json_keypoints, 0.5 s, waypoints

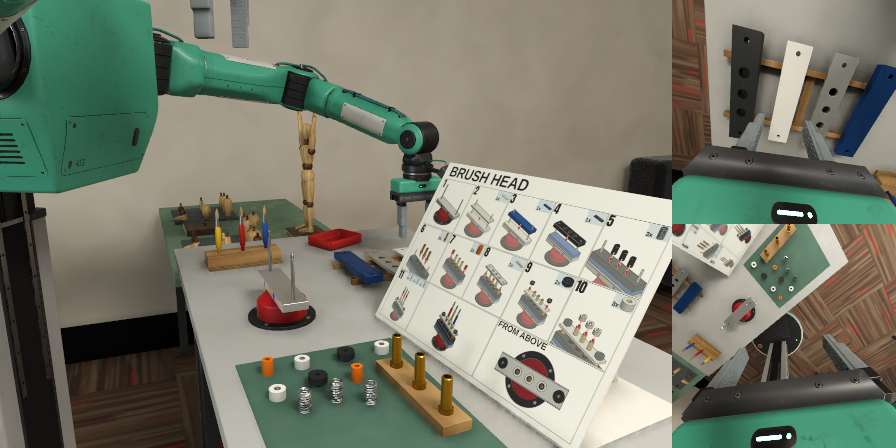R 396 -152 453, 0 0 -100, 0 -100 0, 110. L 628 389 79, 0 0 -100, -85 -52 0, 56. Base. Camera 632 -796 381, -15 96 -24, 99 15 -1
{"right": {"points": [396.4, -151.5, 573.2, 396.2, -86.7, 453.1, 396.3, -216.7, 453.3]}, "left": {"points": [628.0, 388.5, 199.0, 595.7, 369.0, 78.9, 660.9, 408.8, 79.1]}, "base": [0.0, 0.0, 0.000]}

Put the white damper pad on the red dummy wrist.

{"right": {"points": [395.9, -151.6, 573.2, 395.8, -86.7, 453.1, 395.8, -216.7, 453.2]}, "left": {"points": [626.9, 387.6, 146.9, 593.8, 369.3, 26.8, 660.6, 406.3, 27.0]}, "base": [0.1, -0.1, 0.000]}
